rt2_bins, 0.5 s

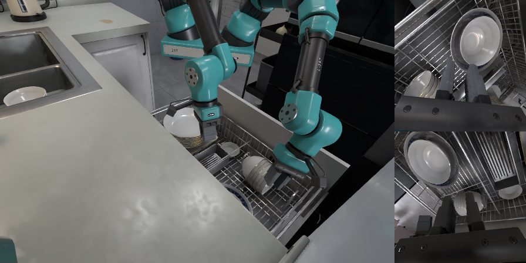R 726 86 268, 21 19 -96, -87 -41 -27, 20. L 821 294 216, 33 -35 -88, 3 -92 38, 20. Camera 1197 105 708, -73 -8 -68, -16 98 6

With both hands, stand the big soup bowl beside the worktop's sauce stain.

0 148 151 46 133 128 110 201 141 119 66 122 124 130 201
